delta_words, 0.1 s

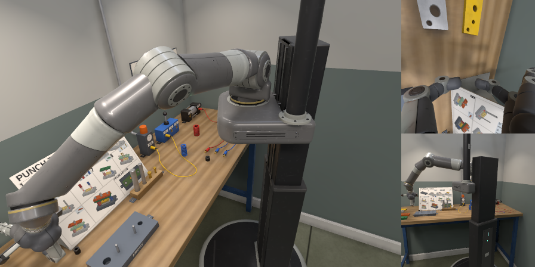R -510 600 427, -44 87 24, -77 -50 39, 27, tips 0 -26 158, 30 123 159, 0 24 160, -30 125 157. Base. Camera 693, -3 50 87, 100 6 0

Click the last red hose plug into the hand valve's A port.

R right 2 down 17 away 7 tipaway 0 close 1t500499500i500502498m500500500r500499500 B500500500
